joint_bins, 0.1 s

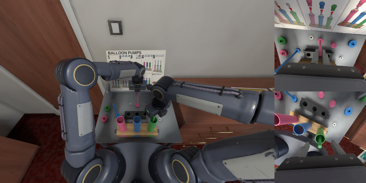R joints -16 4 23 124 -18 67 19, 274 -95 259, 0 0 -100, 50 -87 0, 76. L joints -27 45 3 84 -22 62 42, 482 -4 178, 0 0 -100, 1 -100 0, 11. Torso joints 516. Base. Camera 49 -1 744, 63 0 -78, 0 -100 0

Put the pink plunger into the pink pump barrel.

130 126 126 118 129 138 124 175 126 120 129 128 130 136 127 0 128 128 128 128
